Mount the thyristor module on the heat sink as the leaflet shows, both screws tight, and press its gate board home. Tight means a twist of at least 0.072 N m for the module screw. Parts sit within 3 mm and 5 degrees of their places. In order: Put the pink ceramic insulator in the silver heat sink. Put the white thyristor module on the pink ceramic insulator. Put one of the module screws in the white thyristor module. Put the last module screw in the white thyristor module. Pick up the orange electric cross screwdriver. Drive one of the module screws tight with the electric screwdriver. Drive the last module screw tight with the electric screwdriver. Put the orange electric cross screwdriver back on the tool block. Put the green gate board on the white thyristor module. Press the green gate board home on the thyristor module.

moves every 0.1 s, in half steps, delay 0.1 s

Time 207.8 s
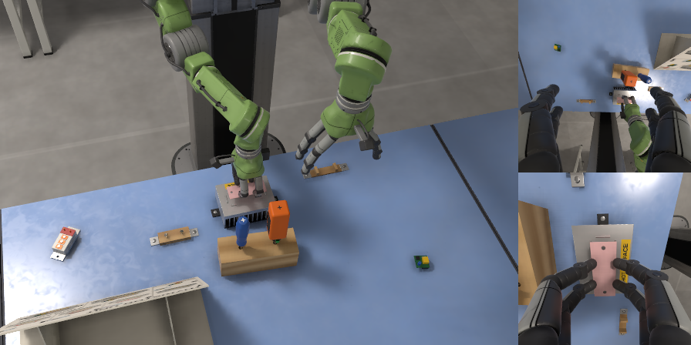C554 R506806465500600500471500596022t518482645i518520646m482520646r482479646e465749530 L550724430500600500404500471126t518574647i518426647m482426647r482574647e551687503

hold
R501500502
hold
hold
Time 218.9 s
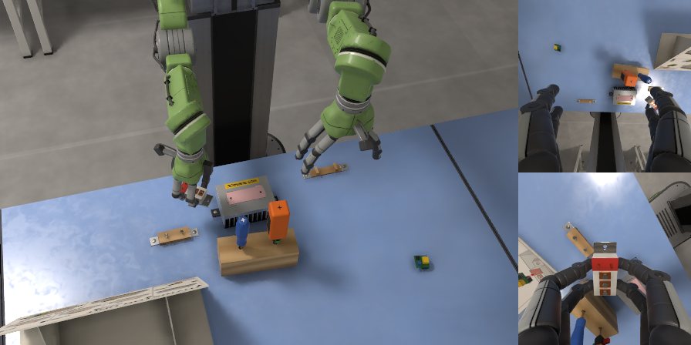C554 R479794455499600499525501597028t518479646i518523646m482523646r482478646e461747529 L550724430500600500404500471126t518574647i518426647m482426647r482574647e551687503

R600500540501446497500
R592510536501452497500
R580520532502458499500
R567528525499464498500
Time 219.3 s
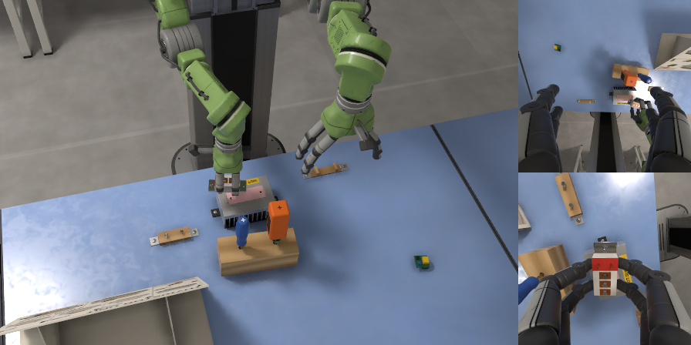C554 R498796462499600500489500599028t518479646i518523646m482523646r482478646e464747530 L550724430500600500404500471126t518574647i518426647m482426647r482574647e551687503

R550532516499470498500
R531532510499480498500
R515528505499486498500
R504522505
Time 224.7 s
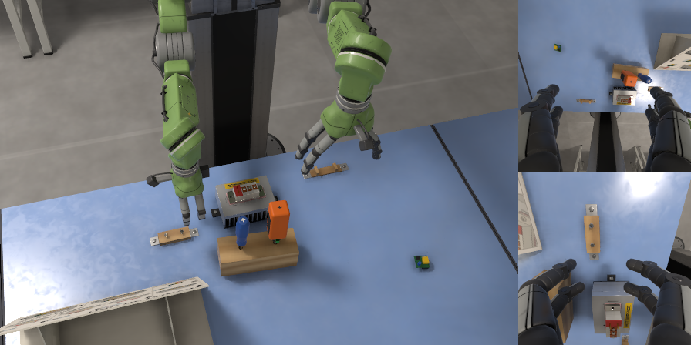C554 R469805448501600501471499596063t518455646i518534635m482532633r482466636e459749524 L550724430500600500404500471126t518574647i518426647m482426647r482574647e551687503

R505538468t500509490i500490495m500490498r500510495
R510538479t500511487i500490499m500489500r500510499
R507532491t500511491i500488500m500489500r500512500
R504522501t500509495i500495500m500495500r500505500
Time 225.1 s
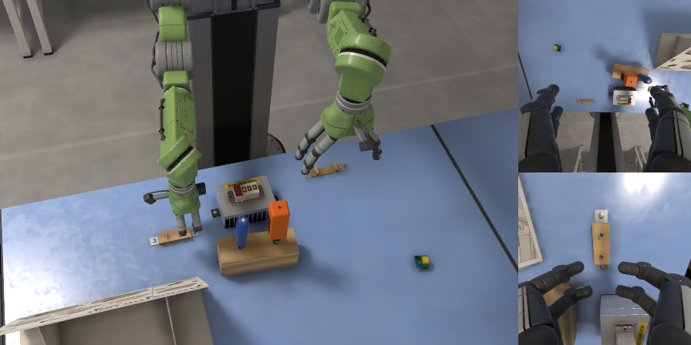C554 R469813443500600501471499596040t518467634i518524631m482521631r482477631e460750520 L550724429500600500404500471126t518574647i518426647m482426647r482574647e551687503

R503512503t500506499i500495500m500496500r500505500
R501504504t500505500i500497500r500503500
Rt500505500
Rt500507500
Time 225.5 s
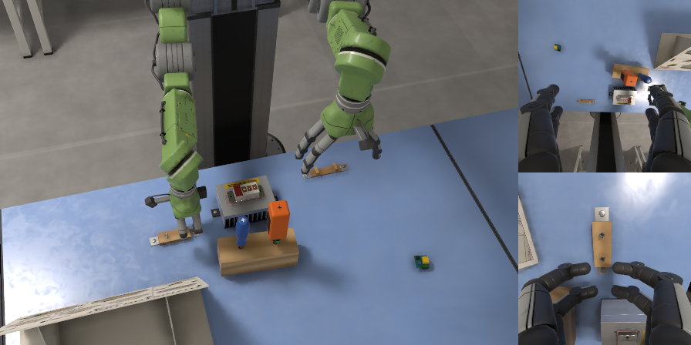C554 R470815443500600500470500596025t518476631i518517631m482516631r482483631e460751520 L550724430500600500404500471126t518574647i518426647m482426647r482574647e551687503

Rt500507500
Rt500501499i500498499m500499499r500502499
Rt500502498i500495498m500496498r500505498
Rt500501499i500499499m500499499r500501499
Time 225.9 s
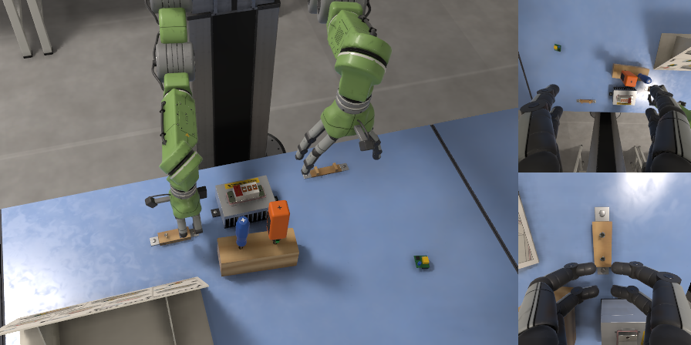C554 R470816443500600500470500596018t518481631i518516631m482515631r482484631e460751520 L550724430500600500404500471126t518574647i518426647m482426647r482574647e551687503

Rt500502500i500501500m500501500r500499500
Ri500502501m500502501
hold
hold
R503514501500502500500
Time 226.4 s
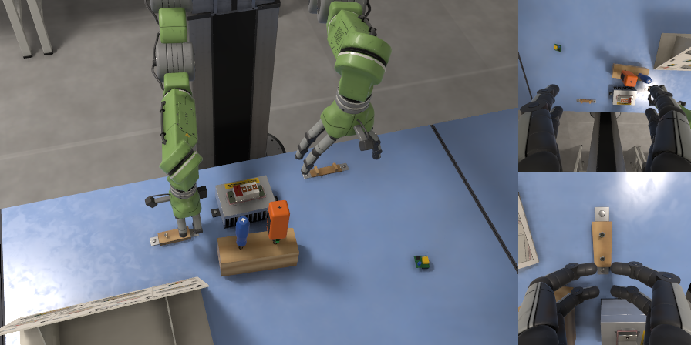C554 R470816443500600500470500596016t518483630i518516630m482515630r482485630e460751520 L550724430500600500404500471126t518574647i518426647m482426647r482574647e551687503

R504530499
R504532499497502499500
R503526501
R501520502
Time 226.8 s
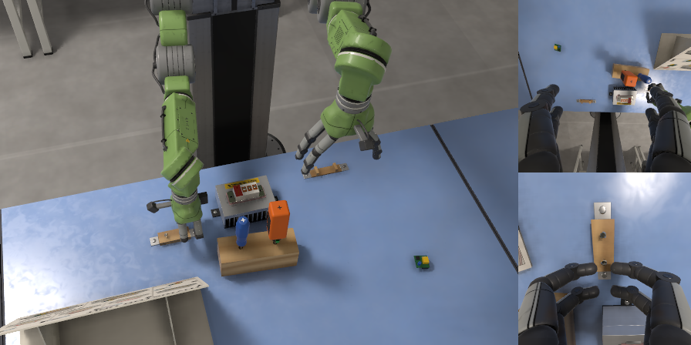C554 R470822443500600500472500596016t518483630i518516631m482515631r482485630e460753519 L550724430500600500404500471126t518574647i518426647m482426647r482574647e551687503

R501514502
hold
hold
R501498502
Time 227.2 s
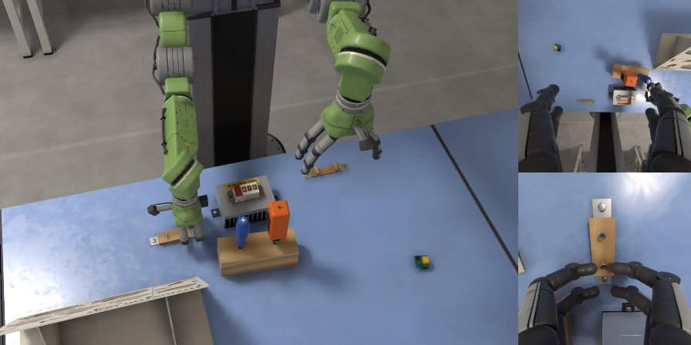C554 R470824443500600500472501596016t518483630i518516631m482515631r482485630e460754519 L550724430500600500404500471126t518574647i518426647m482426647r482574647e551687503

Re501482491
hold
R501498502
Rt500503500i500497500m500497500r500502500
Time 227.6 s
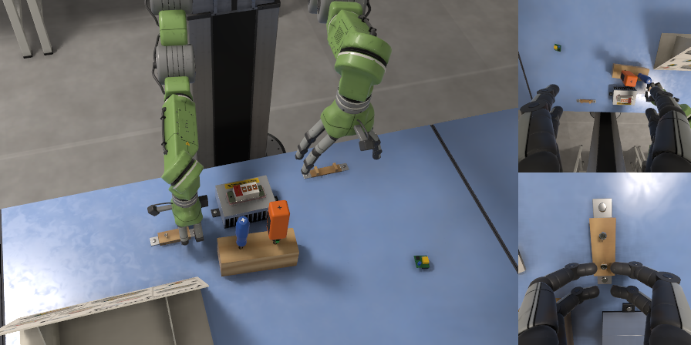C554 R470824443500600500472501596016t518483630i518516631m482515631r482485630e460753519 L550724430500600500404500471126t518574647i518426647m482426647r482574647e551687503

Rt500506500i500495500m500495500r500504500
Ri500495500m500495500
Rt500504500i500495500m500495500r500504500
Rt500503500i500495500m500495500r500504500
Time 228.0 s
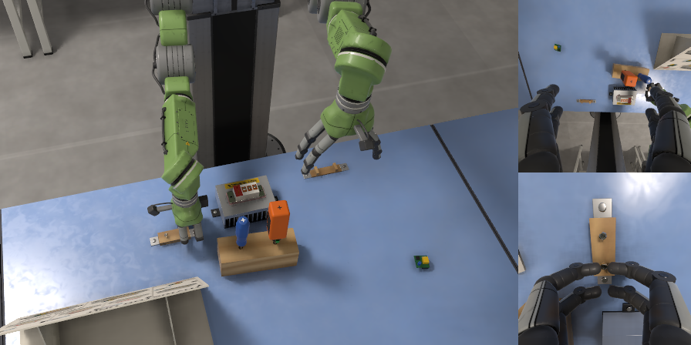C554 R470824443500600499472501596006t518489630i518511631m482511631r482488630e460753519 L550724430500600500404500471126t518574647i518426647m482426647r482574647e551687503

Rt500501500i500498500m500495500r500504500
Rt500498500i500500499m500495500r500504501
Rr500504501
Rt500501499i500498499m500499499r500501499
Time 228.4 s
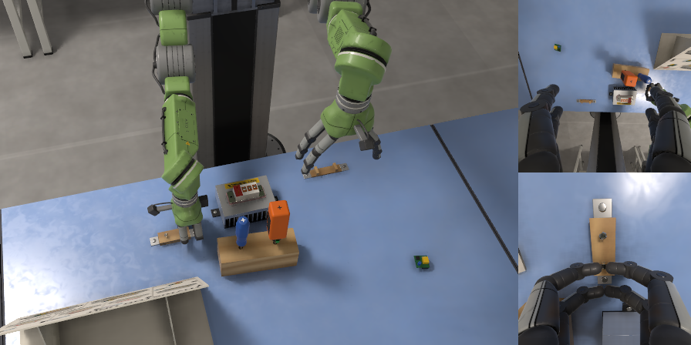C554 R470824443500600499472501596005t518489631i518510631m482506631r482492631e460753519 L550724430500600500404500471126t518574647i518426647m482426647r482574647e551687503

Rt500503499i500497499m500498498r500501498
hold
hold
Rt500501500
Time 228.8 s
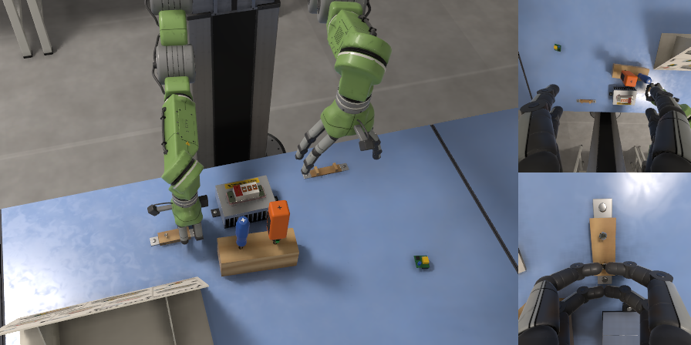C554 R470824443500600499472501596003t518490630i518509630m482506630r482492630e460753519 L550724430500600500404500471126t518574647i518426647m482426647r482574647e551687503

hold
hold
R501496502
R501494502
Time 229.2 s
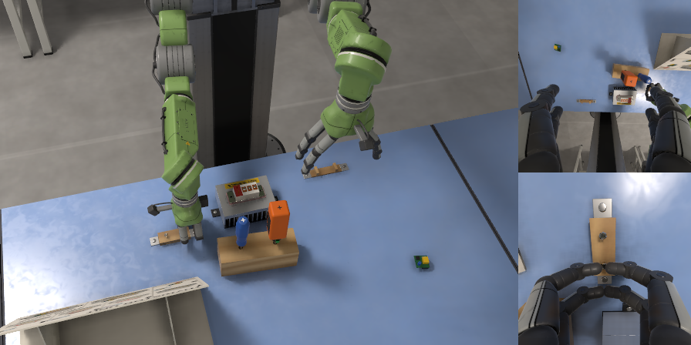C554 R470824443500600499472501596003t518490630i518509630m482506630r482492630e460753519 L550724430500600500404500471126t518574647i518426647m482426647r482574647e551687503

R501488502
R501482502
R501476502
R501472502
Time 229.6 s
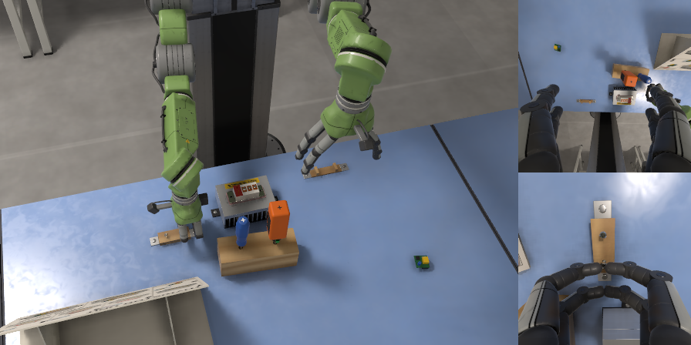C554 R470822443500600499472501596003t518489631i518509630m482506630r482492630e460752520 L550724430500600500404500471126t518574647i518426647m482426647r482574647e551687503

R501472502
R501476502
R501486502
R501494502
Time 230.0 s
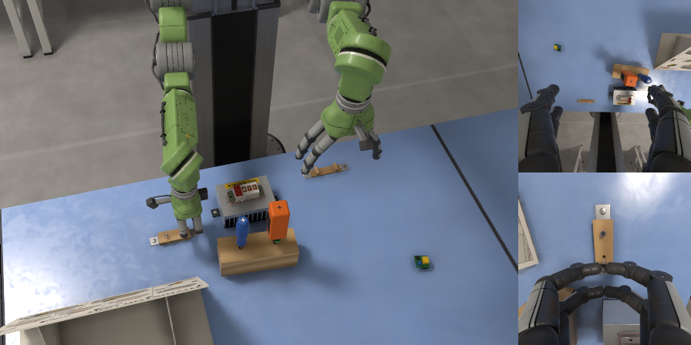C554 R470816443501600499472501596003t518489631i518509630m482506630r482492630e460751520 L550724430500600500404500471126t518574647i518426647m482426647r482574647e551687503

hold
hold
R517474511
R537448520
R553432529
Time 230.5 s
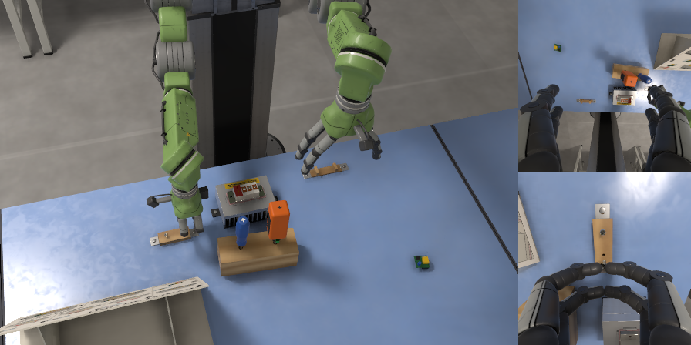C554 R472814443501600499472501596003t518489631i518509630m482506630r482492630e460750521 L550724430500600500404500471126t518574647i518426647m482426647r482574647e551687503

R566428535
R581434541503500501500
R589448544
R594466548
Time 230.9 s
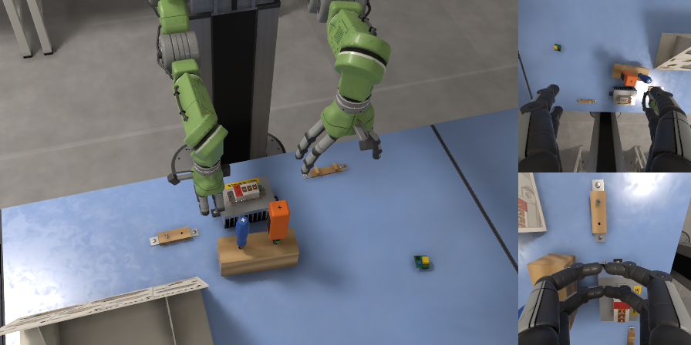C554 R488798452500600499472501596003t518489631i518509630m482506630r482492630e464746525 L550724430500600500404500471126t518574647i518426647m482426647r482574647e551687503

R597484550502498499500
R596502548
R589514544
R576524538
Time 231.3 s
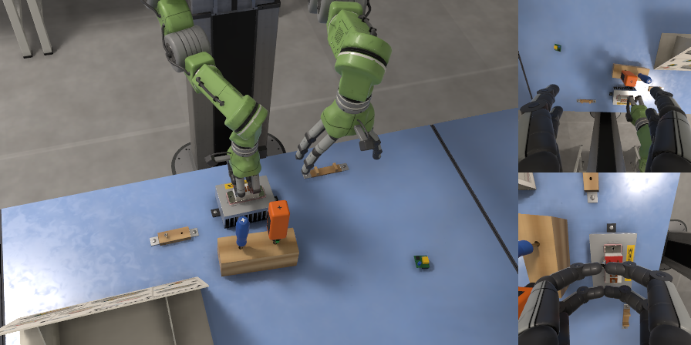C554 R506796460499600500471500596003t518489631i518509630m482506630r482492630e468746526 L550724430500600500404500471126t518574647i518426647m482426647r482574647e551687503

R564530530
R543534518
R522536509
R508532505
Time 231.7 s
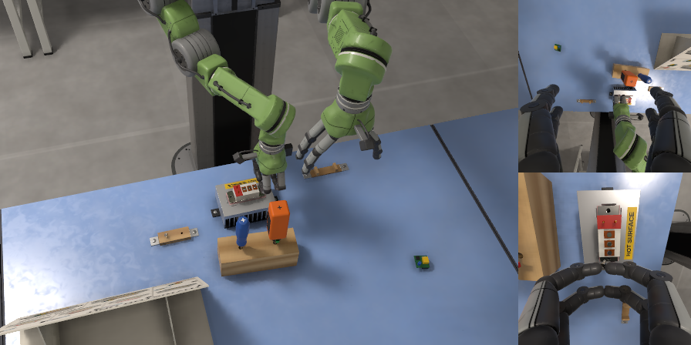C554 R520804467499600500471500596003t518489631i518509630m482506630r482492630e472750526 L550724430500600500404500471126t518574647i518426647m482426647r482574647e551687503

R501522504
R499510503e501488497
hold
hold
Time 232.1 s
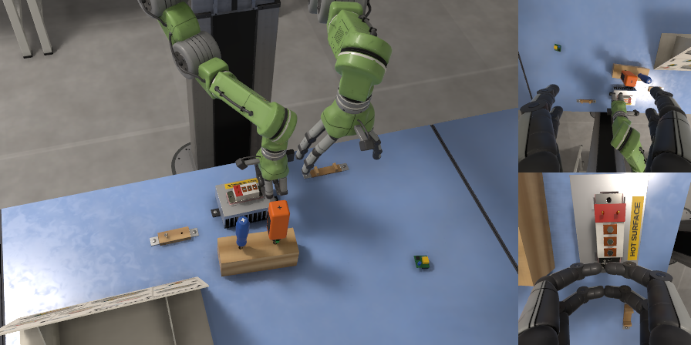C554 R521808467500600500471500596003t518489631i518509630m482506630r482492630e472750526 L550724430500600500404500471126t518574647i518426647m482426647r482574647e551687503

hold
hold
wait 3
R498500505
R496500508
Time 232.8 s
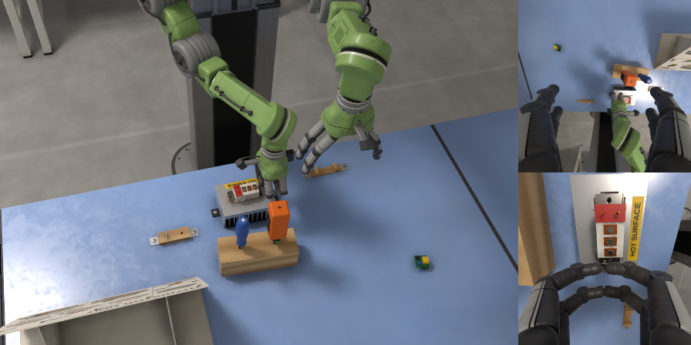C554 R521808467500600500471500596003t518489631i518509630m482506630r482492630e472750526 L550724430500600500404500471126t518574647i518426647m482426647r482574647e551687503

R497500510
R495500510
hold
hold
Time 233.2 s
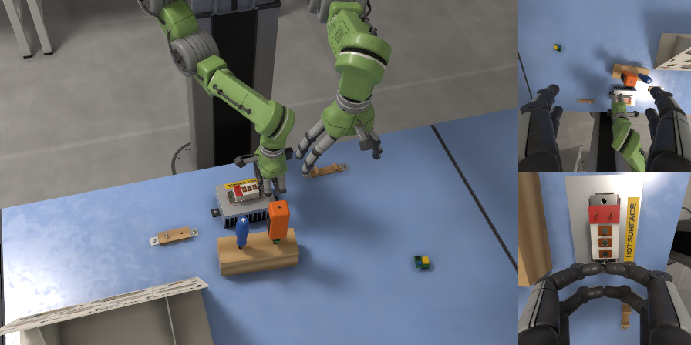C554 R520808469500600500471500596003t518489631i518509630m482506630r482492630e471750528 L550724430500600500404500471126t518574647i518426647m482426647r482574647e551687503

R501502502
hold
R499502503
R498502501
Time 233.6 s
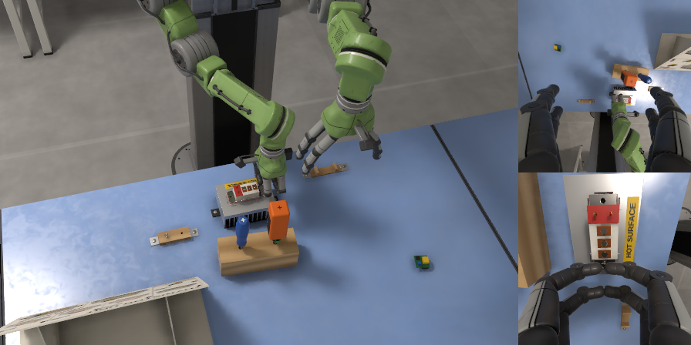C554 R520808469500600500471500596003t518489631i518509630m482506630r482492630e471750528 L550724430500600500404500471126t518574647i518426647m482426647r482574647e551687503

R498504501
R501502502
R501502502
R501502502
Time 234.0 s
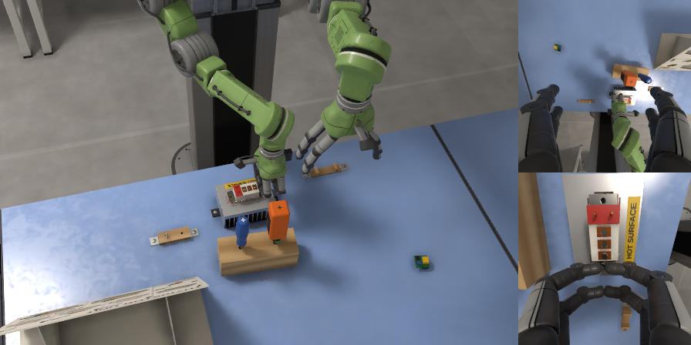C554 R520809468500600500471500596003t518489631i518509630m482506630r482492630e471751528 L550724430500600500404500471126t518574647i518426647m482426647r482574647e551687503

hold
hold
hold
R499502504
R499504504
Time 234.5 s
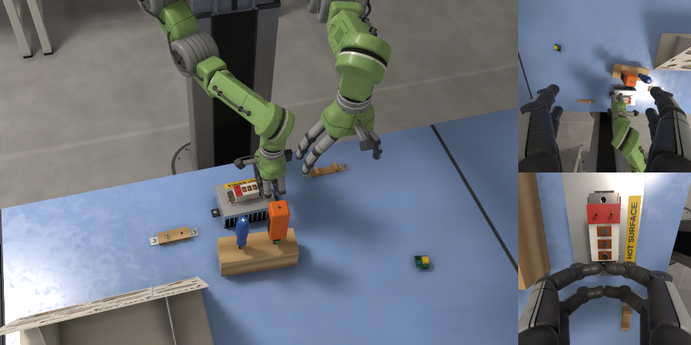C554 R520810469500600500471500596003t518489631i518509630m482506630r482492630e471751528 L550724430500600500404500471126t518574647i518426647m482426647r482574647e551687503

R499504504
R501504502
hold
R499502503
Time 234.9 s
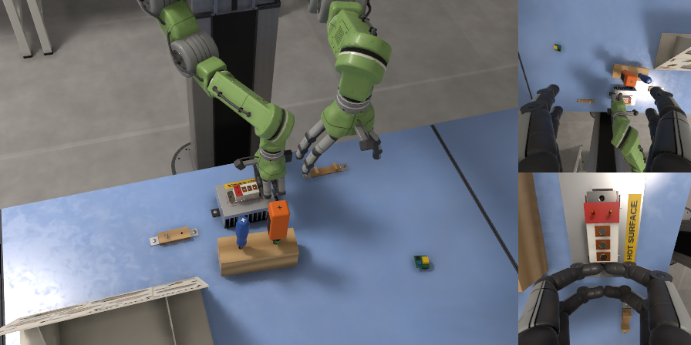C554 R520811469500600500471500596003t518489631i518509630m482506630r482492630e470751528 L550724430500600500404500471126t518574647i518426647m482426647r482574647e551687503

R499502503
R500502500
R500500500
Rt500502499
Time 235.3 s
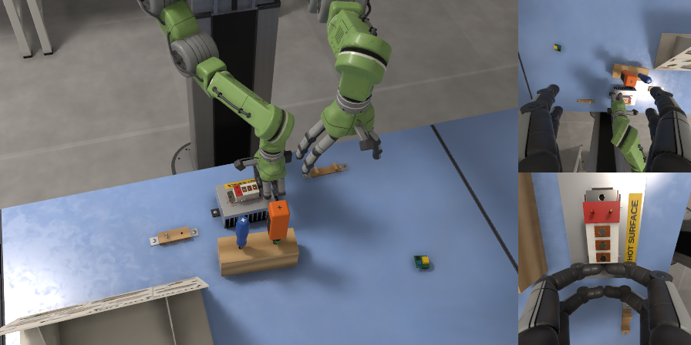C554 R520812469500600500471500596003t518490630i518509631m482506630r482492630e470751528 L550724430500600500404500471126t518574647i518426647m482426647r482574647e551687503

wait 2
R501500502t500501500i500498500m500499500r500501500
Rt500499500i500499500m500499500r500501500
Ri500501500m500501500r500499500
R499498503t500498500i500502500m500502500r500498500
R498490501t500497500i500503500m500503500r500497500
R499480503t500494500i500506500m500509500r500493500
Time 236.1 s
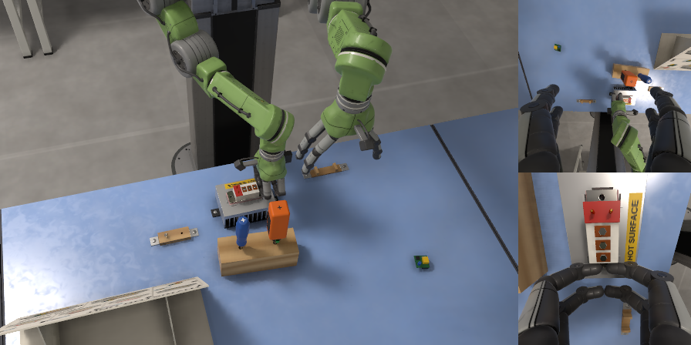C554 R520811469500600500471500596006t518489631i518511631m482507631r482491630e470751528 L550724430500600500404500471126t518574647i518426647m482426647r482574647e551687503

R501468502t500496500
R501460502
R501458502m500503500
R501462502
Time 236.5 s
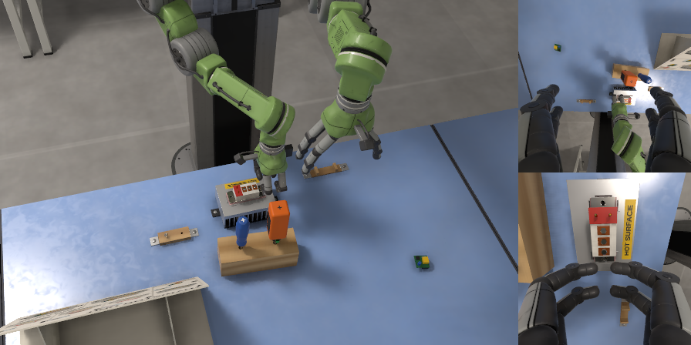C554 R520804469500600500471500596015t518484631i518516631m482515631r482484630e470750528 L550724430500600500404500471126t518574647i518426647m482426647r482574647e551687503

R501478502
R499492503
Re502490495
hold
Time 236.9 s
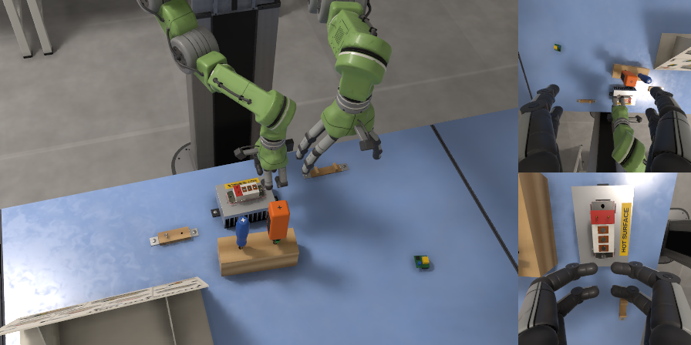C554 R520800469500600500471500596016t518484631i518516631m482516631r482484630e471747528 L550724430500600500404500471126t518574647i518426647m482426647r482574647e551687503

hold
R485492493500518500500
R469486484500536500500
R458484479500548500500
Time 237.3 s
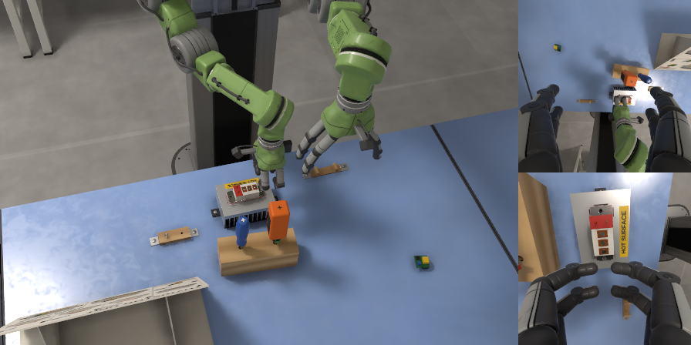C554 R518799467500600500480500598016t518484631i518516631m482516631r482484630e470747528 L550724430500600500404500471126t518574647i518426647m482426647r482574647e551687503

R453482477501558502500
R448484474501564502500
R445486473498570501500
R444490476498572501500
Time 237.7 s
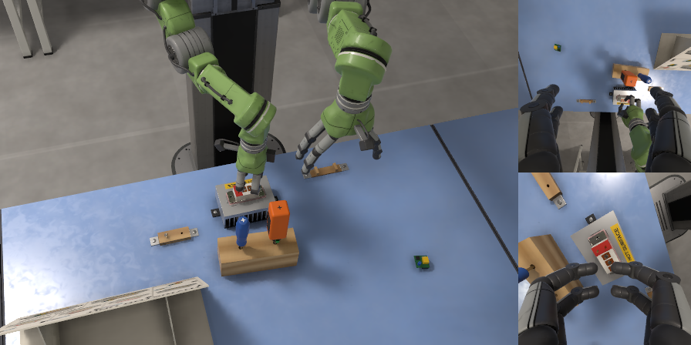C554 R507796462500600500525500597016t518484631i518516631m482516631r482484630e468747527 L550724430500600500404500471126t518574647i518426647m482426647r482574647e551687503

R445494478501572502500
R447500477501572502500
R447502479500570500500
R446506479498572501500
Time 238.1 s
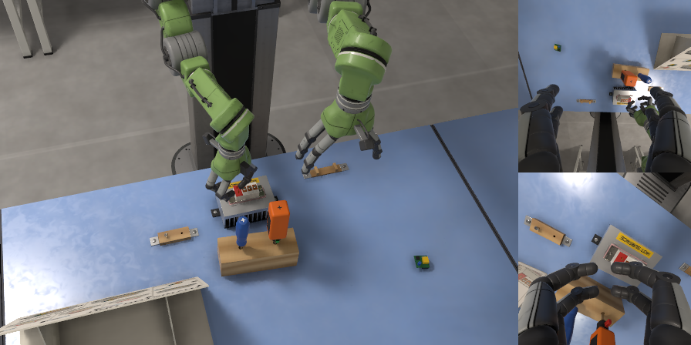C554 R494795456500600501577499564016t518484631i518516631m482516631r482484630e465750525 L550724430500600500404500471126t518574647i518426647m482426647r482574647e551687503

R447508479499572503500
R448512481501572502500e491506488
R450514480500572500500e490504489
R449516483498572501500
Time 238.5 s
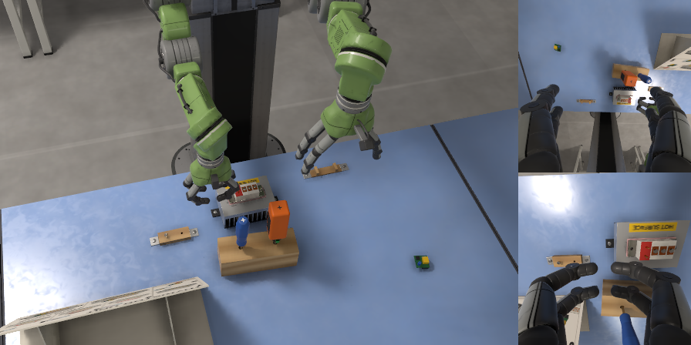C554 R484798451500600501598500521016t518484631i518516631m482516631r482484630e463751524 L550724430500600500404500471126t518574647i518426647m482426647r482574647e551687503

R449516483499572503500
R450518480499572503500
R450520480498572501500
R447520479498572501500
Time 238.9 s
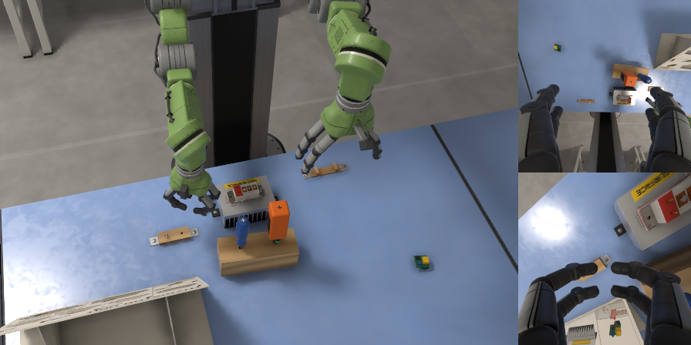C554 R471803446500600500592500460016t518484631i518516631m482516631r482484630e460754521 L550724430500600500404500471126t518574647i518426647m482426647r482574647e551687503

R447520479500572500500
R450520480500568500500
R452518479498564501500
R457516482498556501500
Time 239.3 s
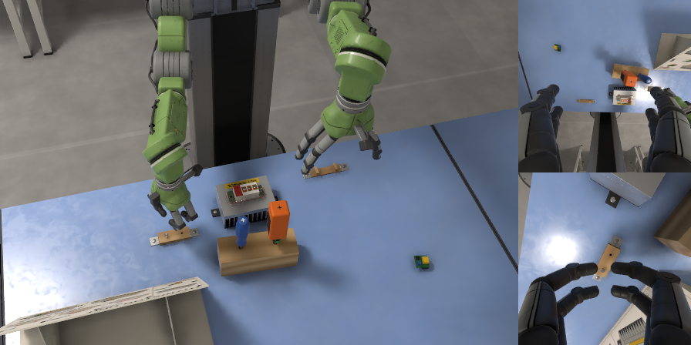C554 R459807441500600501560501420016t518484631i518516631m482516631r482484630e457756517 L550724430500600500404500471126t518574647i518426647m482426647r482574647e551687503

R464514483498546501500
R472514487499536503500
R478514493499530503500
R486514497498520501500
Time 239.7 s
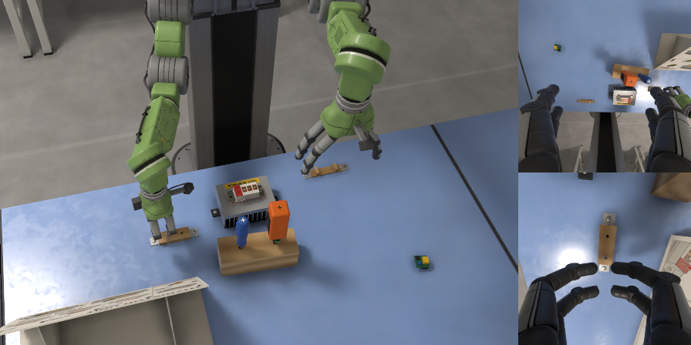C554 R453811437500600501536501407016t518484631i518516631m482516631r482484630e456757514 L550724430500600500404500471126t518574647i518426647m482426647r482574647e551687503

R493516498498510501500
R498516501500504500500
R501516502
R501510504
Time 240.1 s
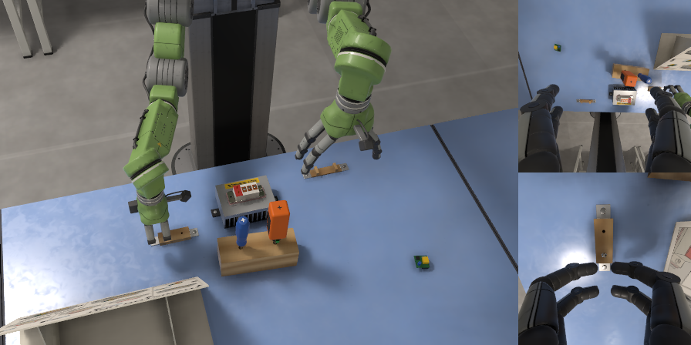C554 R452814437500600501528501404016t518484631i518516631m482516631r482484630e455757514 L550724430500600500404500471126t518574647i518426647m482426647r482574647e551687503

hold
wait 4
R503498501
hold
hold
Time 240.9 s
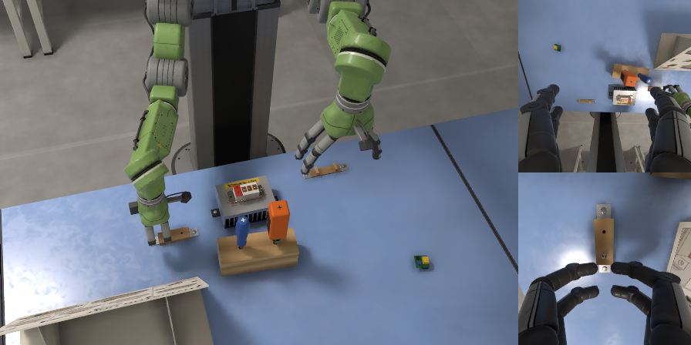C554 R452816437500600500529501404016t518484631i518516631m482516631r482484630e455758514 L550724430500600500404500471126t518574647i518426647m482426647r482574647e551687503

hold
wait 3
R501514504
R503530503
R503532501498500501500
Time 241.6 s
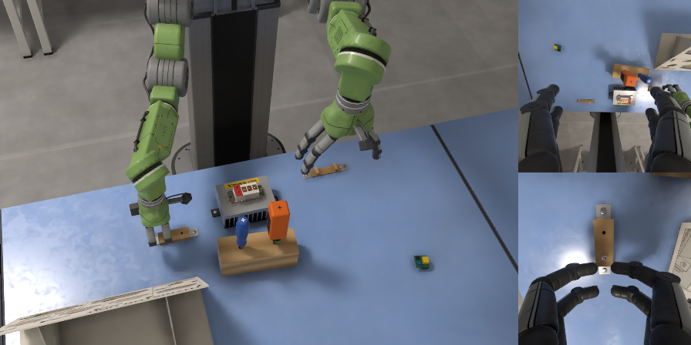C554 R452818437500600501529501404016t518484631i518516631m482516631r482484630e455758514 L550724430500600500404500471126t518574647i518426647m482426647r482574647e551687503

R503526501
R501522504
R501514502
R501506502
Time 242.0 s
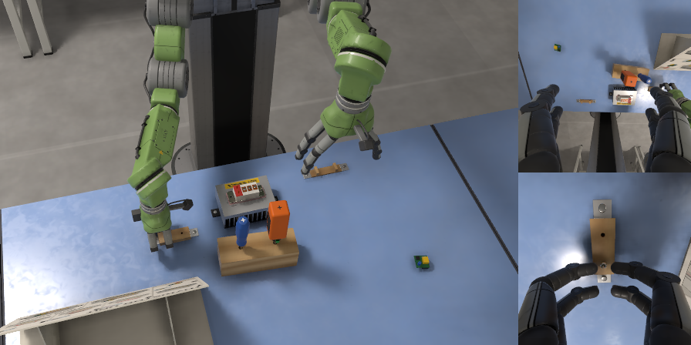C554 R452824437499600500529500404016t518484631i518516631m482516631r482484630e456759514 L550724430500600500404500471126t518574647i518426647m482426647r482574647e551687503

R501500502
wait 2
Rt500506500i500494499m500495500r500505500
hold
Rm500495500r500505500
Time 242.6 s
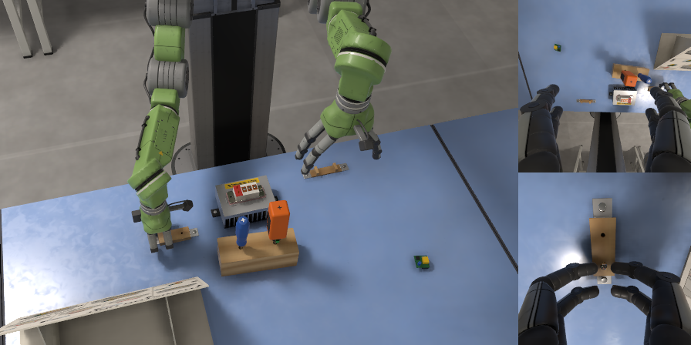C554 R452824437499600500529500404013t518486631i518515631m482515631r482485630e456759514 L550724430500600500404500471126t518574647i518426647m482426647r482574647e551687503

Rt500503500i500495500m500495500r500505500
Rt500498500i500500501m500495500r500505500
Ri500501500m500495500r500505500
Rt500500499i500499499m500499499r500500499
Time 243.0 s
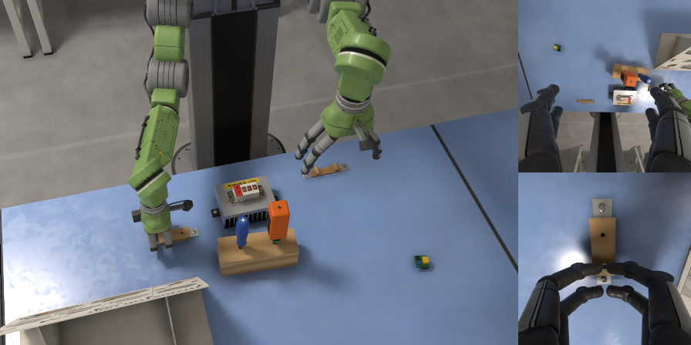C554 R452824437499600500529500404005t518489631i518510631m482508631r482492631e456759514 L550724430500600500404500471126t518574647i518426647m482426647r482574647e551687503

Rt500502499i500497499m500499499r500501499
hold
Rm500499499
hold
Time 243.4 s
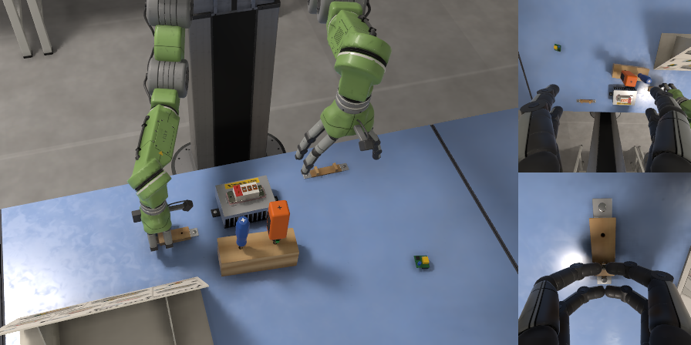C554 R452824437499600500529500404004t518489630i518509630m482507630r482493630e456759514 L550724430500600500404500471126t518574647i518426647m482426647r482574647e551687503

Rt500502500
hold
R501498502i500498499
R501494502
